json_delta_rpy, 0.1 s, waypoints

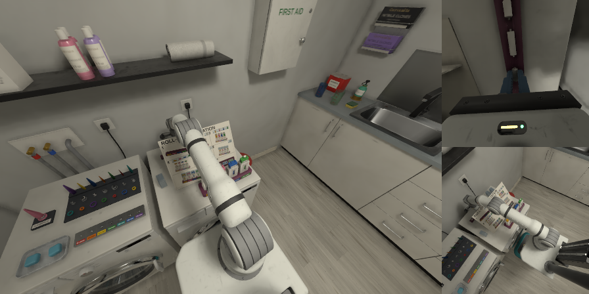R 783 33 25, 0 -1 -100, 100 -1 0, 11. Base. Camera -4 113 787, 62 -32 -71, -46 -89 0

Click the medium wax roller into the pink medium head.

{"arm": {"position": {"x": -13.1, "y": -7.2, "z": 68.2}, "rotation": {"roll": 0.1, "pitch": -0.3, "yaw": 0.0}, "grip": 0.00}}
